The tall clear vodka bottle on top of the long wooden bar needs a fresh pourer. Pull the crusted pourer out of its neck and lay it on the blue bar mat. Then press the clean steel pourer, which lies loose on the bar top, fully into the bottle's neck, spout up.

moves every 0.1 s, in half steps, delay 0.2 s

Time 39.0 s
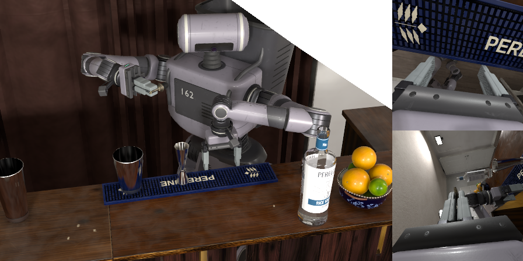C532 R468700628573500432500600500008e402723730 L518764623501600500402501479093e588721619

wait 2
L498498502
L498496502
L500496498500502502500
L504498492
L507500488500504500500
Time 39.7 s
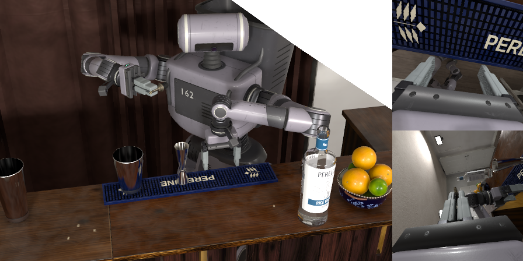C532 R468700629573500432500600500008e402723730 L517764623500600500402500480093e588721619

L505500488500504500500
L505502488500504500500
L507502486
L507502484500504500500
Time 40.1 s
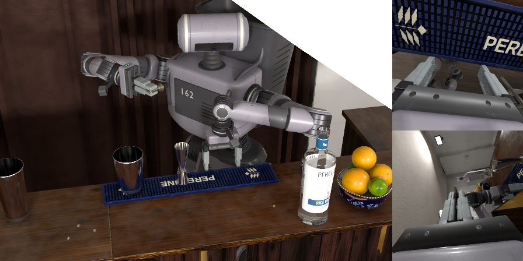C532 R468699629573500432500600500008e402723730 L518763621500600500402500482093e589722619

L507502486
L507502486498504500500
L507504486498506500500
L505504486
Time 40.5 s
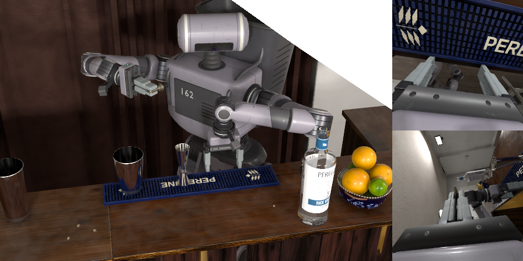C532 R468699629573500432500600500008e402723730 L519763619500600501401500484093e590723619

L505502486500504500500
L507502484500504500500
L507502486500506500500
L505504486
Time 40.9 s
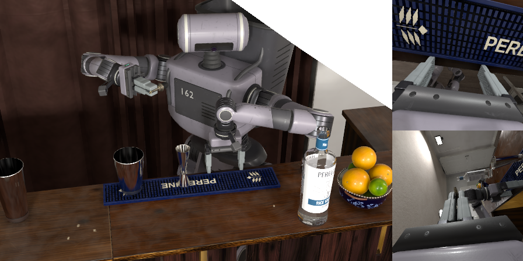C532 R468699629573500432500600500008e402723730 L520763617500600500401500487093e591723619

L505504486498504502500
L500502500500500500500
L498502504500502500500
hold
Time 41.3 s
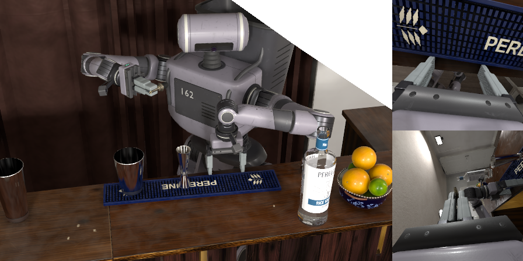C532 R468699629573500432500600500008e402723730 L521763615500600500401500489093e592724619

hold
hold
hold
hold
